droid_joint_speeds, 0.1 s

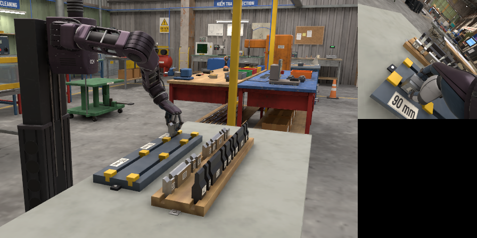R joints 86 19 -125 110 38 -76 127, 465 -40 64, -1 0 -100, 96 -28 -1, 21, tips 14 23 104, 20 56 105, 5 56 106, -9 36 47, -18 35 42. Torso joints 776. Base. Camera 626 -1378 404, -10 97 -22, 99 11 2

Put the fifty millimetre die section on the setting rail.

[-0.01, 0.01, 0.00, -0.01, 0.00, 0.01, -0.01, 0.93, 0.000, 0.000, 0.000, 0.000, 0.000, 0.000, 0.000, 0.000, 0.000, 0.000, 0.000, 0.000, 0.000, 0.000, 0.000, 0.000, 0.000, 0.000, 0.00]
